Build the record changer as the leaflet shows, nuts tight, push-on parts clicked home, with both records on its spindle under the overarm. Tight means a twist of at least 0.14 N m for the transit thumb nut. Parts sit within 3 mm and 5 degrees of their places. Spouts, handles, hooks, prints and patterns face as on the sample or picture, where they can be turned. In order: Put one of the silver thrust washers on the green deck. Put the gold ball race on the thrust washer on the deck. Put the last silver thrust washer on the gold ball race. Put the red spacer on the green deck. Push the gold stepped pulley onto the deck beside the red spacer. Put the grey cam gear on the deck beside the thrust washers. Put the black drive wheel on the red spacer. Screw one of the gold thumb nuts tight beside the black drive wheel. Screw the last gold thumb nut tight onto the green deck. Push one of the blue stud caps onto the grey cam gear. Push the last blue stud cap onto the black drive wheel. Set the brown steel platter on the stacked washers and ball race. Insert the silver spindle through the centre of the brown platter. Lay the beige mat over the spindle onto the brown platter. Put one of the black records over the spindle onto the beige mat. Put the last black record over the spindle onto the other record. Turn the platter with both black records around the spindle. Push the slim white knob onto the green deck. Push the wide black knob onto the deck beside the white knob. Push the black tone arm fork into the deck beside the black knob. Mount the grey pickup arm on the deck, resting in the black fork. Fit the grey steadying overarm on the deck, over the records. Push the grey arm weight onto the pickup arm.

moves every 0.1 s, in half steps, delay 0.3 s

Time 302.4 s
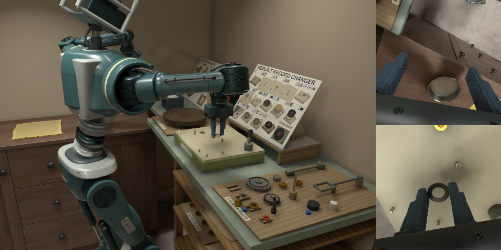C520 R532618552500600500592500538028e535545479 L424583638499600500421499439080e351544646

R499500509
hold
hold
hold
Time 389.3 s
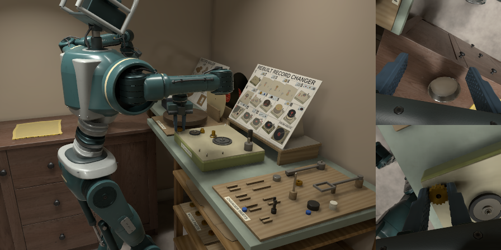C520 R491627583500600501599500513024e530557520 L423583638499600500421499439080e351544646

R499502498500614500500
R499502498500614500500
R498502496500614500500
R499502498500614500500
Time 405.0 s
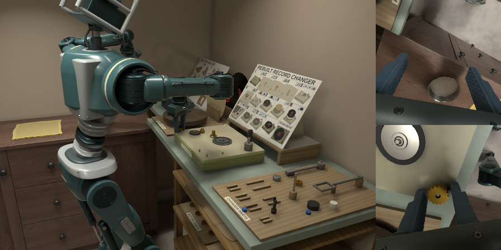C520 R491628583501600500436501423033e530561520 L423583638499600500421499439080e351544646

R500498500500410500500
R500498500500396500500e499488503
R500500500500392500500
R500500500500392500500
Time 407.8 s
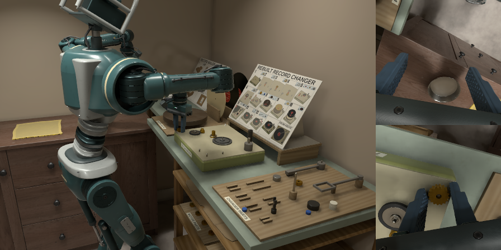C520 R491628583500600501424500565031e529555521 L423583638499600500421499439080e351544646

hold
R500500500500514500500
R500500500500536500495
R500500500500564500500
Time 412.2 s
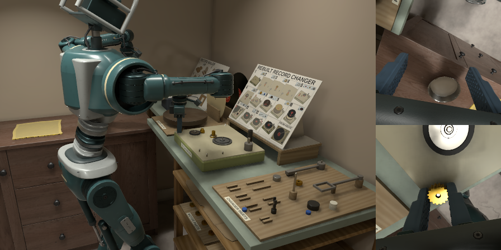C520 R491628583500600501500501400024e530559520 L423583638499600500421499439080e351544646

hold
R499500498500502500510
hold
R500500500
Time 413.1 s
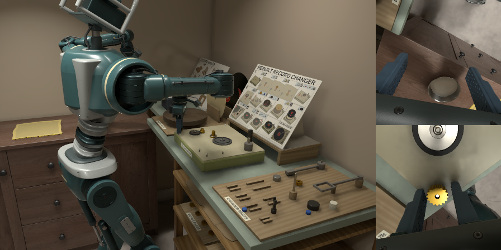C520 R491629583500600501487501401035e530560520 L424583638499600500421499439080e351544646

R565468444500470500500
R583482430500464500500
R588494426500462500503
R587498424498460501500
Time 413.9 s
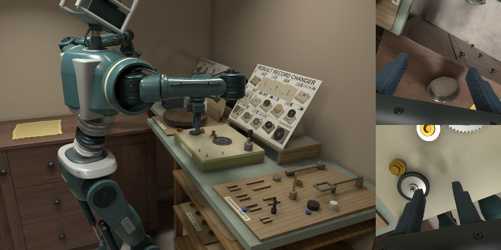C520 R513620564500600501520501402038e536555494 L424583638499600500421499439080e351544646

R589500423500458500500e484498422
R589500423499458498500e482498427
R588502426500460500500
R590498425500460500500
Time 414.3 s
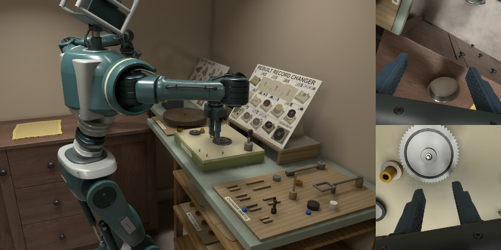C520 R529620551500600501544501410038e535554474 L423584638499600500421499439080e351544646

R589500423499458498500
R590500425499458498500
R590500425500460500500
R588500426500460500500
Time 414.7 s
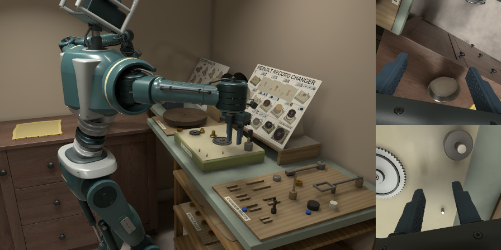C520 R550620532500600501570501429038e531554460 L423583638499600500421499439080e351544646

R588500426499458498500
R588500426499458498500
R589500423499458498500e502496504 Le500500500
R588506426500460500500
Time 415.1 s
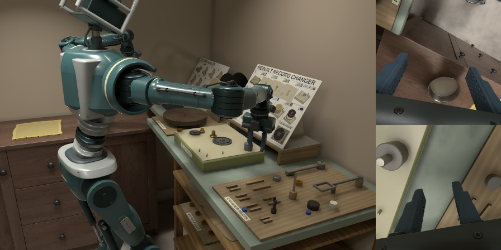C520 R568620516500600501588501452038e528555453 L424583638499600500421499439080e351544646

R587512428499460498500
R576536437499466498500
R559554451499472498500
R536552472500482500500
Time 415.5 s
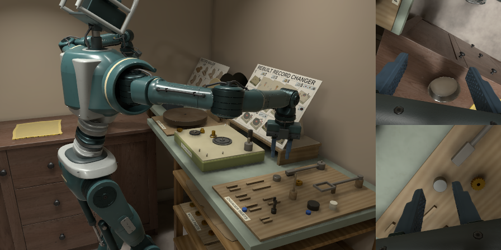C520 R587620500500600501598500480038e528555453 L423583638499600500421499439080e351544646

R515536489
R504518498499498498500
hold
hold
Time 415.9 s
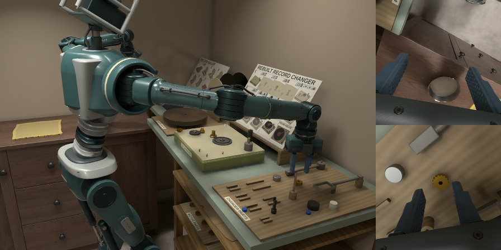C520 R598628489500600501600500498038e531559460 L424583638499600500421499439080e351544646

hold
R500512500
R498524501
R498534501
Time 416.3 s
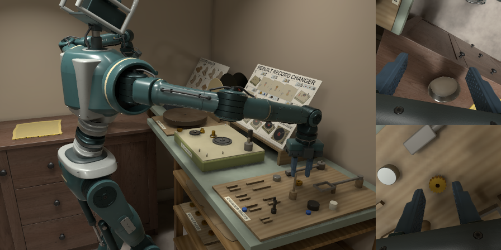C520 R599631489501600500600499500038e531560461 L423583638499600500421499439080e351544646

R500532500
R500524500
R500514500
hold
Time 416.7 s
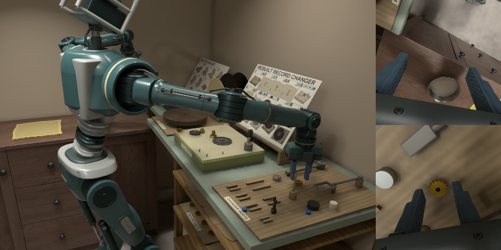C520 R599636489501600500600499500038e532562461 L423583638499600500421499439080e351544646

hold
hold
R501500502500500500462
R500500500
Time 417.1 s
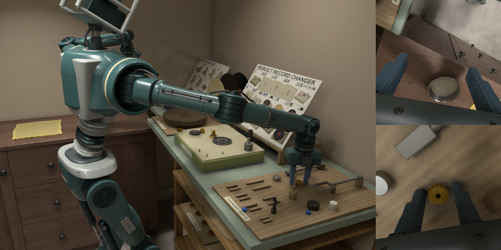C520 R599639488501600500600499500038e532563462 L423583638499600500421499439080e351544646

hold
hold
hold
hold
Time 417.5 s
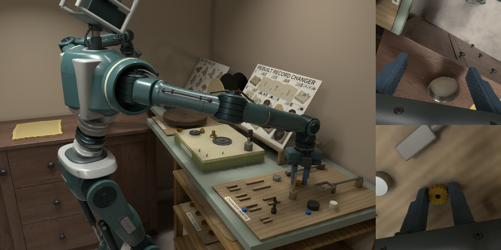C520 R599639489501600500600499500025e532563463 L423583638499600500421499439080e351544646

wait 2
R499482507500492500500
R495462515500482500500
R490436533500462500500
R484420548500444500500
R480416561500430500500
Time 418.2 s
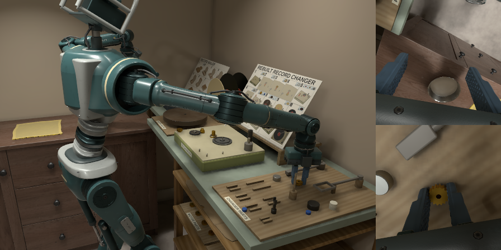C520 R599639489501600500600499501024e532563462 L424583638499600500421499439080e351544646

R478426566500424500500
R478450570500420500500e507476521 Le500500500
R478472570500420500500
R478490570500420500500
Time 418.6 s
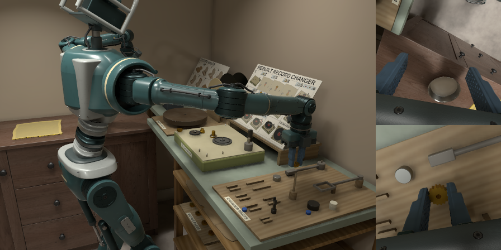C520 R596623498501600501593499538024e531557461 L423583638499600500421499439080e351544646

R479498568500420500500
R478502570500420500500
R478500570500420500500
R478500570500420500500
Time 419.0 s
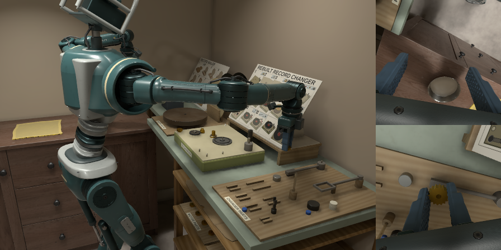C520 R592616513501600501557499582024e533554465 L423583638499600500421499439080e351544646

R477500568500420500500
R478500570500420500500
R475500574500422500500
R464500585500436500500e505494557
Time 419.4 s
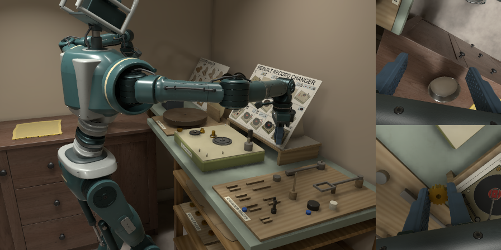C520 R588616526501600501510499600024e535555473 L424583638499600500421499439080e351544646

R454500596500452500500
R446498603500470500500
R441498606500484500500
R437500603
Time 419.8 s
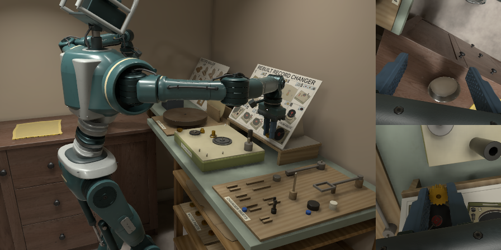C520 R582616543500600501451499587024e536555483 L424583638499600500421499439080e351544646

R437500603
R439500602
R438500605
R436500605
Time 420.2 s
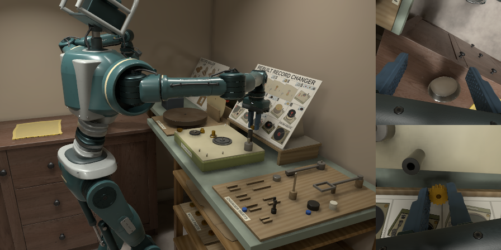C520 R570616565500600501439500579024e536554498 L424583638499600500421499439080e351544646

R439500602
R443506596
R448516587
R467524555
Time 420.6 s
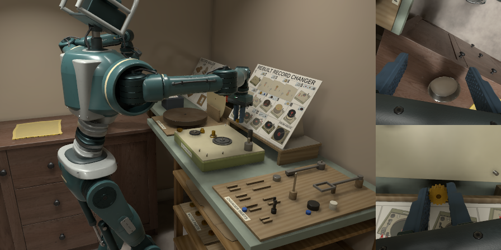C520 R558616584500600501439500579024e531555516 L424583638499600500421499439080e351544646

R485524526
R499516507
hold
hold
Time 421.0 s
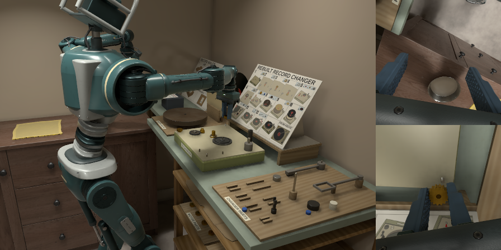C520 R546619604500600500439500579024e522558533 L423583638499600500421499439080e351544646

hold
R498510496
R497520497
R497526497
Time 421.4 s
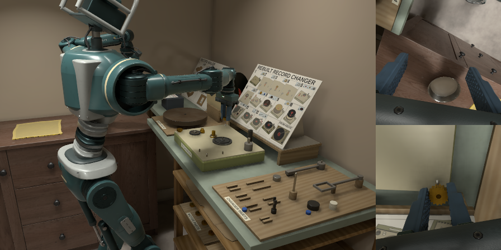C520 R546621605500600501439499579024e522559534 L423583638499600500421499439080e351544646

R500522500
R500518500
R498514501
R500508500
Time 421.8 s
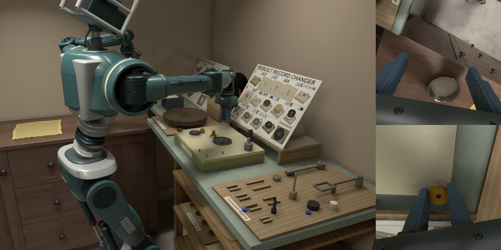C520 R546624605500600501439499579024e522561534 L424583638499600500421499439080e351544646

hold
hold
R498500501500528500505
R498500501500558500500
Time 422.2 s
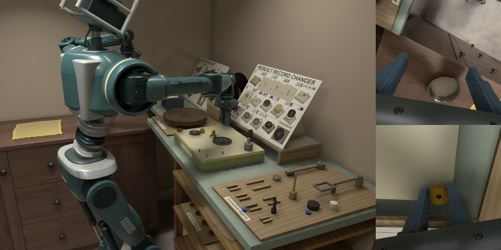C520 R546627605500600501439500579024e521562534 L424583638499600500421499439080e351544646

R498500501500584500500
R498500501501602502500
R500500500501612502500
R500500500500612500500
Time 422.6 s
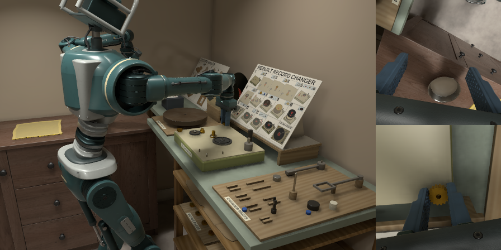C520 R546627605501600501450500587024e521562534 L424583638499600500421499439080e351544646

R500500500500614500500
R499500498501614502500
R499500498500614500500
R499500498500614500500e500492500
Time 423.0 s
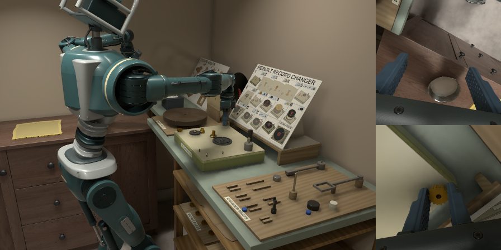C520 R546627605501600501530499595024e521562535 L424583638499600500421499439080e351544646

R499500498500614500500
R499500498500614500500
R499500498500614500500
R498500496500614500500
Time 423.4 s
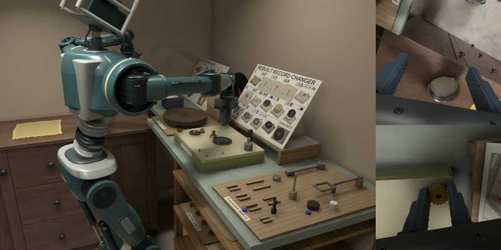C520 R546627605500600501590499544024e521561535 L424583638499600500421499439080e351544646

R498500496500612500500
R498502496501614502500
R498502496501614502500
R498502496501614502500
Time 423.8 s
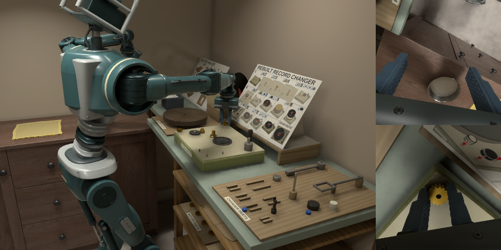C520 R546627605501600501594500465024e521561535 L424583638499600500421499439080e351544646

R497502497499612503500
R497502497501612502500
R497502497500614500500
R497500497499614503500
